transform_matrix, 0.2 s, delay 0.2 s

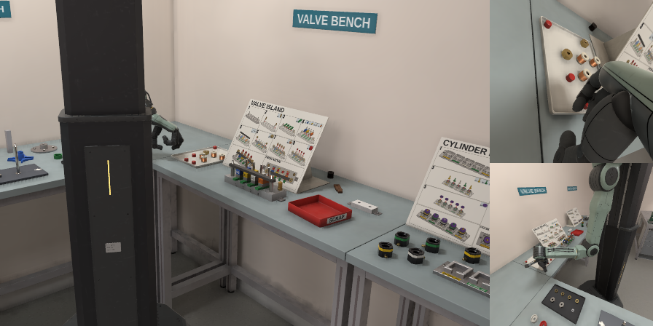R 442 -214 39, -11 2 -99, -12 -99 -1, 20, tips 22 29 129, 23 84 130, 8 52 90, -13 48 80. Base. Camera -1638 -74 666, 93 -21 -31, -22 -98 3
matrix: 0.986 -0.118 -0.114 0.442 -0.117 -0.993 0.020 -0.214 -0.115 -0.007 -0.993 0.039; gripper: 0.020; thumb: 0.022 0.029 0.129; index: 0.023 0.084 0.130; middle: 0.008 0.052 0.090; ring: -0.013 0.048 0.080
base: 0.000 0.000 0.000

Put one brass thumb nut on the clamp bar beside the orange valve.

matrix: 0.912 -0.403 -0.076 0.443 -0.402 -0.915 0.026 -0.299 -0.080 0.006 -0.997 0.041; index: 0.022 0.084 0.130; ring: -0.013 0.049 0.080
